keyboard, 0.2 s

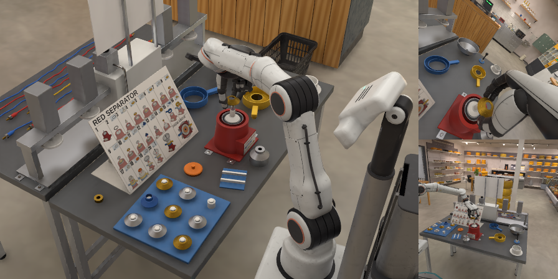R 79 1094 1510, 1 100 -1, 59 0 81, 53, tips 22 29 176, 34 103 178, 9 104 178, -14 60 82, -31 59 74. Base. Camera 2086, 0 65 76, 100 0 0

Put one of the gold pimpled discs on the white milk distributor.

> d4 f6 w13 x14
